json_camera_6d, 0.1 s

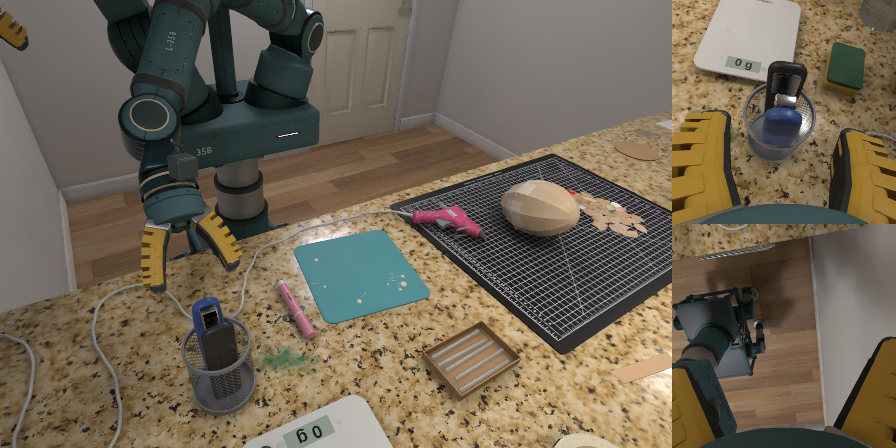R -465 -214 502, -5 79 61, -86 27 -43, 87. L -170 59 489, 35 92 -16, -87 26 -42, 62. Camera 520, 5 -79 -61
{"right": {"position": [-0.465, -0.214, 0.502], "rotation": [0.511, 0.543, -0.667, -0.858, 0.275, -0.434], "gripper": 0.087}, "left": {"position": [-0.170, 0.059, 0.489], "rotation": [0.349, -0.293, -0.890, -0.868, 0.256, -0.424], "gripper": 0.062}}

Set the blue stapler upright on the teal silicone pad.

{"right": {"position": [-0.465, -0.213, 0.501], "rotation": [0.511, 0.543, -0.666, -0.858, 0.275, -0.433], "gripper": 0.087}, "left": {"position": [-0.156, 0.095, 0.484], "rotation": [0.353, -0.292, -0.889, -0.860, 0.273, -0.431], "gripper": 0.061}}
